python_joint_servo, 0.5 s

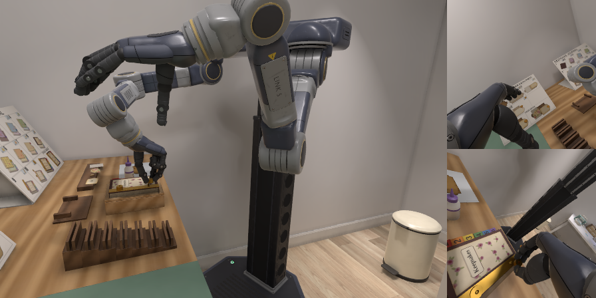R joints 13 78 -95 62 109 -105 -131, 429 -74 96, 1 1 -100, -100 -4 -1, 9, tips 14 33 124, 24 57 126, 6 58 125, -10 43 56, -22 42 51. L joints 19 56 -2 83 57 -93 -22, 599 178 338, 20 -45 -87, -73 52 -44, 96, tips 15 12 123, 21 -106 124, 4 -106 125, -13 -107 122, -28 -104 102. Torso joints 594. Base. Camera 781 568 371, -69 -67 -25, -70 71 2
right.servo_j([0.226, 1.362, -1.656, 1.077, 1.900, -1.828, -2.294])
right.gripper.move(0.009)
right.move_thumb(0.014, 0.033, 0.124)
right.move_index(0.024, 0.057, 0.126)
right.move_middle(0.006, 0.058, 0.125)
right.move_ring(-0.010, 0.043, 0.056)
right.move_little(-0.022, 0.042, 0.051)
left.servo_j([0.339, 0.970, -0.035, 1.447, 0.999, -1.631, -0.392])
left.gripper.move(0.096)
left.move_thumb(0.015, 0.012, 0.123)
left.move_index(0.021, -0.106, 0.124)
left.move_middle(0.004, -0.106, 0.125)
left.move_ring(-0.013, -0.107, 0.122)
left.move_little(-0.028, -0.104, 0.102)
torso.move(0.594)
base.move(0.000, 0.000, 0.000)

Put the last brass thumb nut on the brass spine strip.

right.servo_j([0.247, 1.353, -1.661, 1.084, 1.887, -1.827, -2.308])
right.gripper.move(0.000)
right.move_thumb(0.016, 0.043, 0.122)
right.move_index(0.023, 0.050, 0.124)
right.move_middle(0.006, 0.054, 0.124)
